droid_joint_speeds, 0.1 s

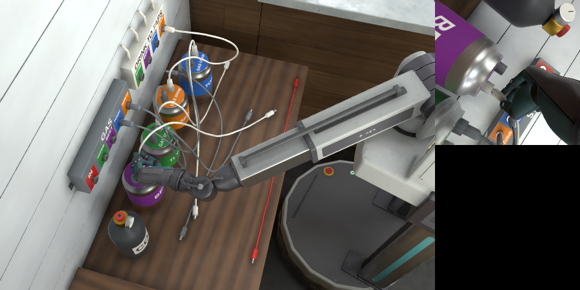R joints -51 74 180 -102 -43 23, 670 501 990, 88 -47 -10, 47 88 1, 4, tips 14 35 122, 24 58 122, 7 51 124, -8 28 65, -17 31 57. Torso joints 709. Base. Camera 150 905 2155, 26 -42 -87, -85 -53 0

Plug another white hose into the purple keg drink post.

[0.00, -0.04, 0.016, -0.03, -0.01, 0.05, 1.00, 0.000, 0.000, 0.000, 0.000, 0.000, 0.000, 0.000, 0.000, 0.000, 0.000, 0.000, 0.000, 0.000, 0.000, 0.000, -0.001, 0.000, 0.000, 0.00]
